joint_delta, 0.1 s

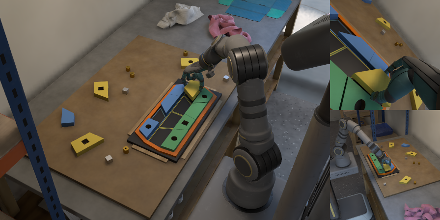R joints 25 17 -30 108 49 47 -83, 387 -286 908, -9 0 -100, 100 0 -9, 32, tips 13 9 104, 12 69 105, 5 38 53. Torso joints 481. Base. Camera -35 696 1798, 35 -64 -69, -87 -49 1

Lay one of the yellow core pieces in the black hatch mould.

R505498507510521489481485t500511499i502489499m500500500 B500500500
